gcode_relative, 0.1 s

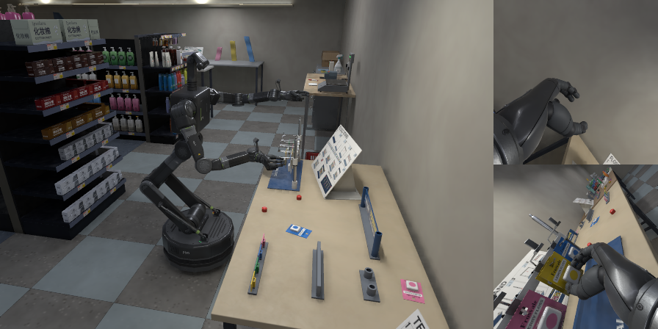R 613 -246 98, 100 -3 5, -3 -100 -3, 35, tips 15 20 124, 23 70 125, 6 71 125, -10 43 56, -22 41 51. L 687 350 348, 72 -69 5, -69 -72 0, 53, tips 15 -12 124, 24 -81 125, 6 -81 125, -10 -40 66, -21 -39 59. Base. Camera 740 -1984 827, -17 90 -40, 98 19 1

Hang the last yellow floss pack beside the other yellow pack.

T1 G91 G1 X0.0 Y0.0 Z0.0 A0.0 B0.0 C0.0 S20.1
T1 M100 (thumb) -0.5 -6.0 1.0
T1 M100 (index) 0.7 3.5 0.5
T1 M100 (middle) 0.4 3.0 0.9
T2 G91 G1 X0.0 Y0.0 Z0.0 A0.0 B0.0 C0.0 S53.7
